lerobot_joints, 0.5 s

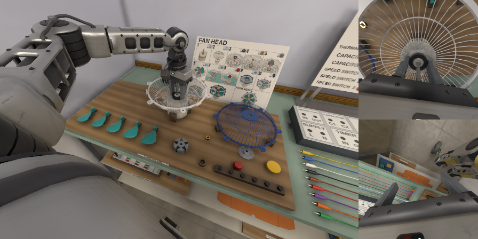R joints 77 110 -50 140 -65 104 -15, 206 -365 258, 0 0 -100, -76 65 0, 110. L joints 94 51 -100 85 -87 83 -153, 503 301 130, 0 0 -100, 11 99 0, 45. Torso joints 424. Base. Head 32 47. Camera 108 43 477, 58 36 -73, 53 -85 0
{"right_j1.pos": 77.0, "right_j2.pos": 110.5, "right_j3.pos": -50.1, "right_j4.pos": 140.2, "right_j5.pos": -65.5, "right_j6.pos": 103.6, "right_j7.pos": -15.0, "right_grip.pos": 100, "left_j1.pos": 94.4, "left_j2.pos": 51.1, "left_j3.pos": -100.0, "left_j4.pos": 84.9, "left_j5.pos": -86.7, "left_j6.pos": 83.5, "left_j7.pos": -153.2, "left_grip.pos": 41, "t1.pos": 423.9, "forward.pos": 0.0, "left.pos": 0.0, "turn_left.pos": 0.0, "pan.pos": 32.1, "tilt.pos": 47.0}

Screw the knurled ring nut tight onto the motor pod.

{"right_j1.pos": 77.1, "right_j2.pos": 110.6, "right_j3.pos": -50.1, "right_j4.pos": 140.2, "right_j5.pos": -65.5, "right_j6.pos": 103.5, "right_j7.pos": -15.1, "right_grip.pos": 100, "left_j1.pos": 94.0, "left_j2.pos": 51.2, "left_j3.pos": -99.4, "left_j4.pos": 85.1, "left_j5.pos": -86.9, "left_j6.pos": 83.8, "left_j7.pos": -165.4, "left_grip.pos": 32, "t1.pos": 424.0, "forward.pos": -0.1, "left.pos": 0.0, "turn_left.pos": 0.0, "pan.pos": 32.1, "tilt.pos": 46.9}
